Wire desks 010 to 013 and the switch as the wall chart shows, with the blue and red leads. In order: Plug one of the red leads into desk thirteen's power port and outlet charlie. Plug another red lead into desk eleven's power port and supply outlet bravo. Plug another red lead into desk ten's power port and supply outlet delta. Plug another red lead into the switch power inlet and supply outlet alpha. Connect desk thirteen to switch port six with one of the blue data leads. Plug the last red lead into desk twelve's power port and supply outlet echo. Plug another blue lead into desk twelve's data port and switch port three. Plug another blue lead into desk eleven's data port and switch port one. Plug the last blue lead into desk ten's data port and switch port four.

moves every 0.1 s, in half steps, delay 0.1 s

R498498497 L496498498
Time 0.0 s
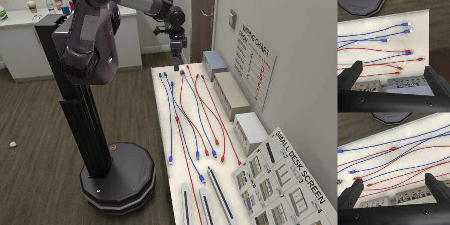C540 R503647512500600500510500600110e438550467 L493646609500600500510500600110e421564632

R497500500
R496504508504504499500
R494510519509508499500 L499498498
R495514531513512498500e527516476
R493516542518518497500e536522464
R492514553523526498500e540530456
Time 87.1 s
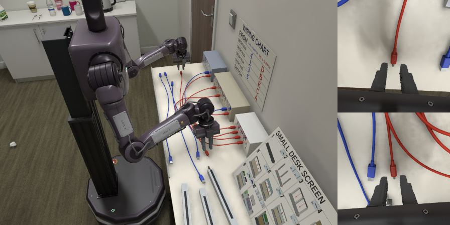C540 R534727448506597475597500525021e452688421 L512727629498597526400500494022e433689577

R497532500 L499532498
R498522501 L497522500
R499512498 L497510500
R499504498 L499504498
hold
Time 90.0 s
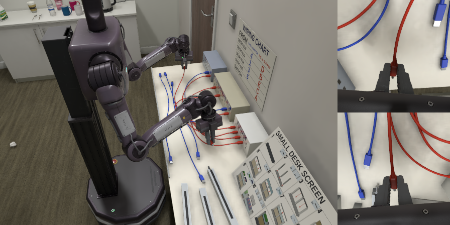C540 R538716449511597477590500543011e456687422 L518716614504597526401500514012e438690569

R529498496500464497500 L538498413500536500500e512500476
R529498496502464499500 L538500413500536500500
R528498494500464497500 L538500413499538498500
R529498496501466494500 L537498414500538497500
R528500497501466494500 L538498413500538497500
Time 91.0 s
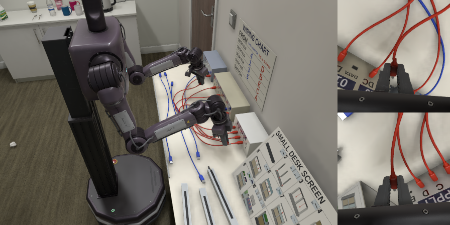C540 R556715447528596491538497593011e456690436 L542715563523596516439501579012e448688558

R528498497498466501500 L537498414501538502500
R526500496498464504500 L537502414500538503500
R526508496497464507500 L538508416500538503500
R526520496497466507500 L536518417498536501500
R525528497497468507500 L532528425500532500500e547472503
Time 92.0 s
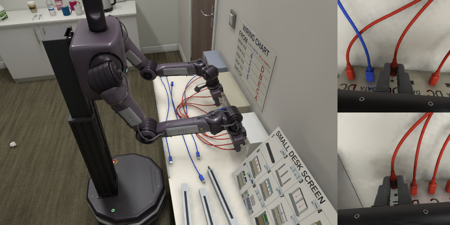C540 R568725446523597503488500599011e466687444 L558725528525597503488500599012e464680556

R497500500
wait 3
L497498502
R497498502
R498498504 L498498504
hold
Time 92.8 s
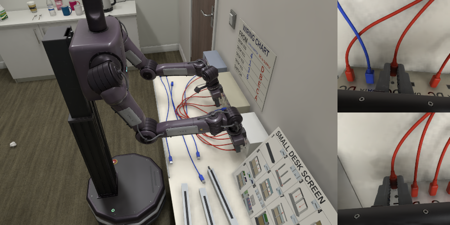C540 R568726446523597503488500599011e466687444 L558726528525597503488500599012e464680556

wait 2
R497496500500498500500 L497498500
hold
R498498501
L498498501
R504498502 L504498502
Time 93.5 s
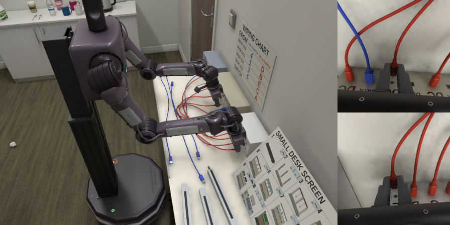C540 R568726446523597503487500599011e466687444 L558726528525597503488500599012e464680556

R511498502 L511498502
R520498503498500501500 L520498503
R525496504500500500500 L524498502500500497500
R525498504500500497500 L525498504
R522498504 L525498504501500494500
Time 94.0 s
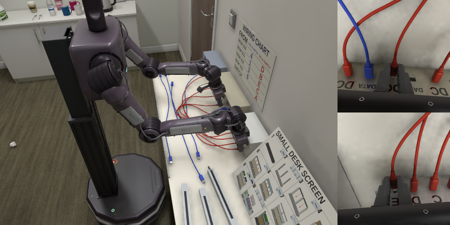C540 R573725446522597503487500599011e471684444 L563726528526597503488500599012e469676557

R524498502501500494500 L522498504500498493500
R524500502 L520498503
R517498503501500494500
R517498503
hold
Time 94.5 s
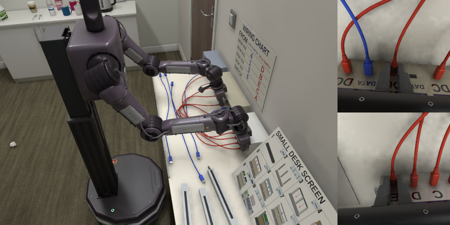C540 R574725447523597503488500599011e473683444 L564726528526596504488500599012e470675557

L517498503500500493500
hold
hold
R511498502 L511498502499498496500
R506498501499500498500 L507498503499498498500
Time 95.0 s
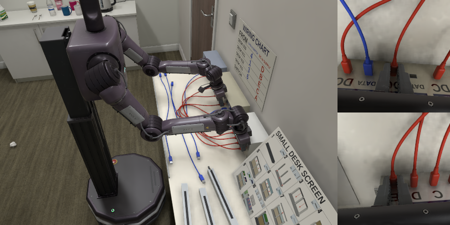C540 R574725447523597503488500599011e473683444 L564726528527596504488499599012e470675558

R501498502500500500500 L501498502
R497498500500500500500 L496498501500500500500
hold
hold
L498498501
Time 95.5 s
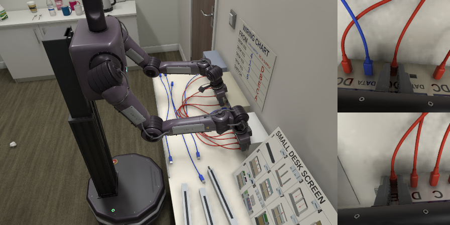C540 R574725447522597503488500599011e472684444 L564726528526597503488500599012e469676557

R501500502500500500511 L500498503500500500511
hold
hold
hold
L498498501
hold
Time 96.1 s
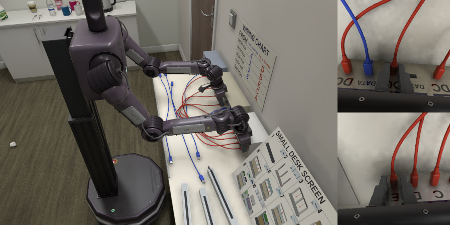C540 R575726447522597503488500599022e472684444 L564726529526597503488500599023e469676557

R496496501
R493488500 L492490499
R487478499 L487478499
R476462498 L479460498499498498500
R466450495500502500500 L469450498
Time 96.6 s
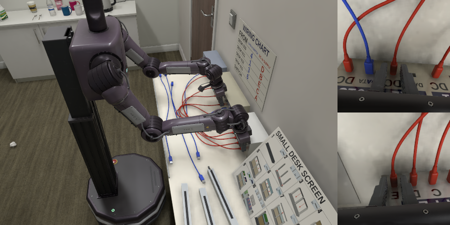C540 R573722446522597503488500599022e470685444 L563722528526597503488500599023e467678555

R461460487501510494500 L458462501498490501500
R456478477501518492503 L449480505498482501503
R447492467504526492500 L438492510499474498500
R440496462504530492500 L429496512498470497500
R436498460503532493500 L423500514495466496500
